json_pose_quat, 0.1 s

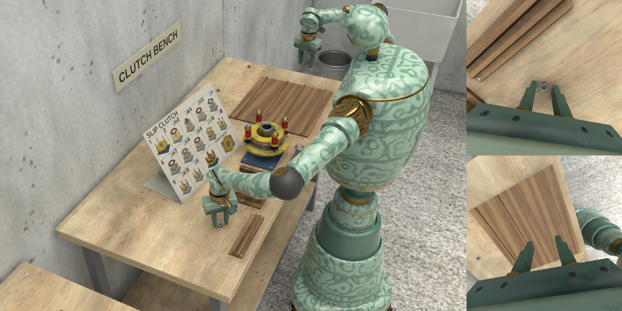R 369 -390 216, 0 0 -100, -98 20 0, 43. L 390 460 11, 0 0 -100, 75 66 0, 30. Base. Camera -143 1514 1273, 32 -70 -63, -91 -41 -1
{"right": {"position": [0.369, -0.390, 0.216], "rotation": [0.000, 0.633, -0.774, 0.000], "gripper": 0.043}, "left": {"position": [0.390, 0.460, 0.011], "rotation": [0.000, -0.411, -0.912, 0.001], "gripper": 0.030}, "base": [0.000, 0.000, 0.000]}

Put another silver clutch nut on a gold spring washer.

{"left": {"position": [0.390, 0.460, 0.006]}}
